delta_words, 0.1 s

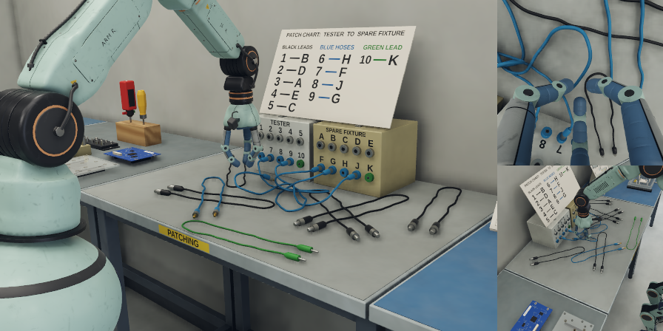R -26 339 1312, 0 100 1, -72 -1 69, 20, tips 0 -18 146, 16 9 146, -16 9 147. Base. Camera 415, -1 26 97, 100 4 0

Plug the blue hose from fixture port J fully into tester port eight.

R right 1 down 13 tipaway 0 open 2t500499500i501501501m499501500 B500500500
